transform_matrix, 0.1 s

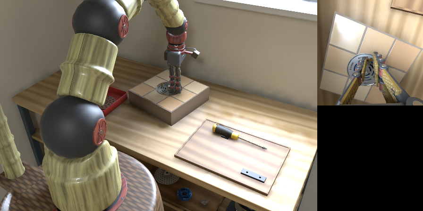R 732 199 94, 0 0 -100, -97 -26 0, 16. Base. Camera -290 -450 849, 66 48 -57, 57 -82 -3
matrix: 0.262 -0.965 -0.002 0.732 -0.965 -0.262 -0.002 0.199 0.002 0.002 -1.000 0.094; gripper: 0.016
base: 0.000 0.000 0.000

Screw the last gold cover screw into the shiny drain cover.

matrix: 0.694 -0.720 -0.001 0.732 -0.720 -0.694 0.000 0.200 -0.001 0.000 -1.000 0.091
